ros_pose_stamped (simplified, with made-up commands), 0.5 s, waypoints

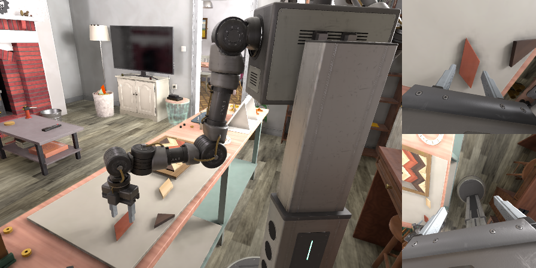R 315 -26 550, 0 0 -100, 0 -100 0, 110. L -44 602 54, 0 0 -100, -42 -91 0, 59. Base. Camera -700 415 621, 92 -9 -38, -9 -100 4
right_pose: {position: {x: 0.3154, y: -0.0263, z: 0.5504}, orientation: {x: -1.000, y: 0.000, z: 0.000, w: 0.000}}
right_gripper: {position: 0.1100}
left_pose: {position: {x: -0.0444, y: 0.6023, z: 0.0543}, orientation: {x: 0.977, y: -0.214, z: -0.001, w: 0.000}}
left_gripper: {position: 0.0591}
base: {forward: 0.0000, left: 0.0000, turn_left: 0.000}

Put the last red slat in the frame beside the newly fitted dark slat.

right_pose: {position: {x: 0.3155, y: -0.0261, z: 0.5504}, orientation: {x: -1.000, y: 0.000, z: 0.000, w: 0.000}}
left_pose: {position: {x: -0.0444, y: 0.6025, z: 0.0301}, orientation: {x: 0.976, y: -0.218, z: -0.001, w: 0.000}}
base: {forward: 0.0001, left: 0.0000, turn_left: 0.000}
